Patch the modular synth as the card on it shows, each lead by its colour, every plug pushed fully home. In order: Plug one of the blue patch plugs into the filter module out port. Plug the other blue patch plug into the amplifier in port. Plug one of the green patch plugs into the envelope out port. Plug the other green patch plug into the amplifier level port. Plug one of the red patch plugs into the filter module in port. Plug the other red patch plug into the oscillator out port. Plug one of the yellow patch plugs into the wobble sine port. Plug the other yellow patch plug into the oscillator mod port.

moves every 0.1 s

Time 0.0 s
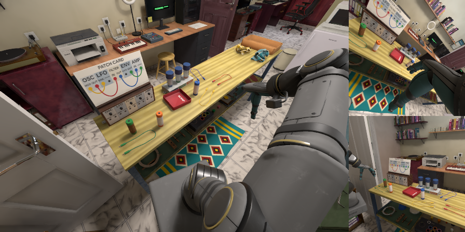C551 R559581324500600500463500593080t513490603i518589604m503590605e522552244

R500500501
B501498501
B502494502
B504487504
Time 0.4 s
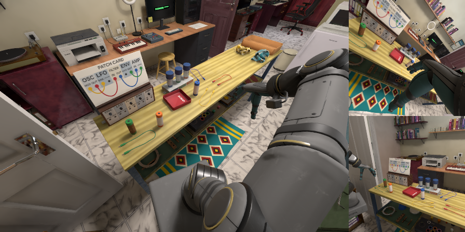C551 R560581324500600500463500593080t513490603i518589604m503590605e521552243

B506480506
B509473508
B511467509
B513460511
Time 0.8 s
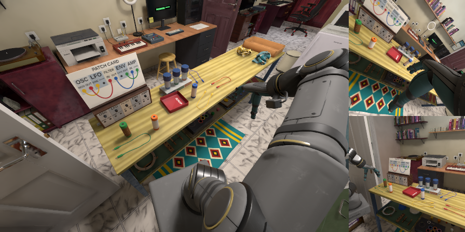C551 R560581324500600500463500593080t513490603i518589604m503590605e520552243

B514455513
B516450515
B518446516
B519441518
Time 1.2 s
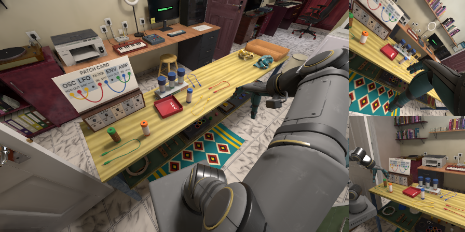C551 R559581324500600500463500593080t513490603i518589604m503590605e519552242

B521438519
B522435519
B522432520
B523430521
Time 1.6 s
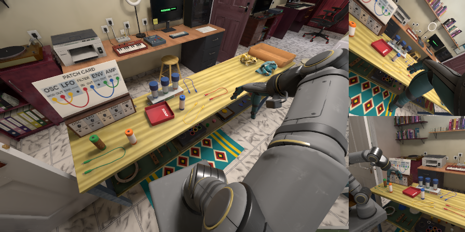C551 R559581324500600500463500593080t513490603i518589604m503590605e519552241

B524429521
B524429521
B523429521
B523430521
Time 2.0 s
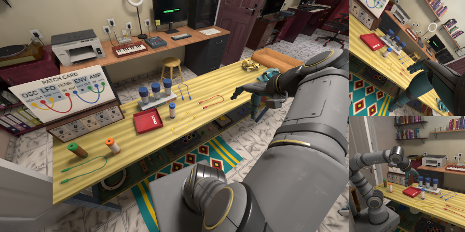C551 R559581324500600500463500593080t513490603i518589604m503590605e518552241

B523432520
B522434520
B521436519
B520439518
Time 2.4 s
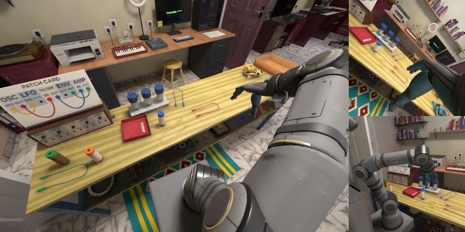C551 R559581324500600500463500593080t513490603i518589604m503590605e519552242

B519443517
B517448516
B515453514
B513459512
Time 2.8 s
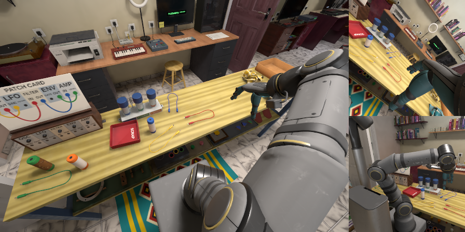C551 R559581324500600500463500593080t513490603i518589604m503590605e519552242

B512464510
B510470509
B508476507
B505483505
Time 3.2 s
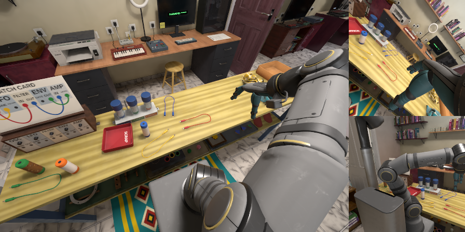C551 R559581324500600500463500593080t513490603i518589604m503590605e520552243

B503490503
hold
hold
hold
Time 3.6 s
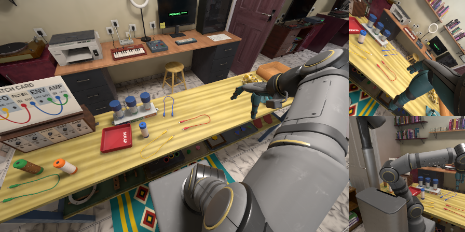C551 R559581324500600500463500593080t513490603i518589604m503590605e522552244

Rm500498500
Ri498500500m500483498
Ri496500500m500460486
Ri496500500m501453466
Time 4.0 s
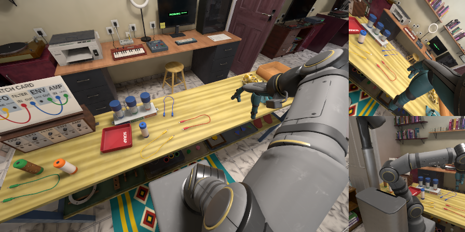C551 R559581324500600500463500593071t513490603i515589604m503559597e522552244

Ri497500500m502467462
Rm501487472
Rm501497488
hold
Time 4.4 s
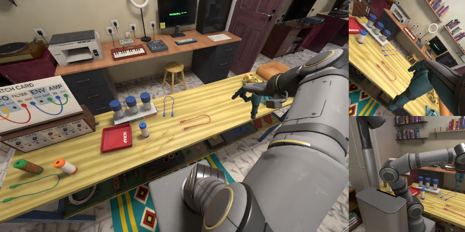C551 R559581324500600500463500593060t513489603i513589604m505536563e522552244

Rt500501500i500499500
R493502510500498501500t500506501i500494501
R483506522499495502500t500509499i500490497
R472513534498492503500t500512494i500486489
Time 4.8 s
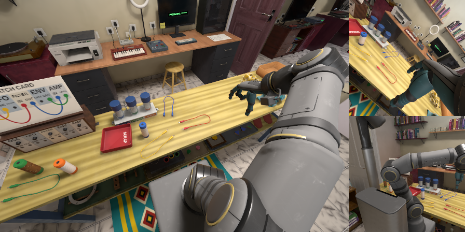C551 R556583328499600500460500591048t513497604i513579603m505536563e522552245

R466520541497488504500t500513488i500487487
R465527543497486505500t500511488i500490490
R465532543497485506500t501511492i501490496
R467537541497485506500t501510496i501490499
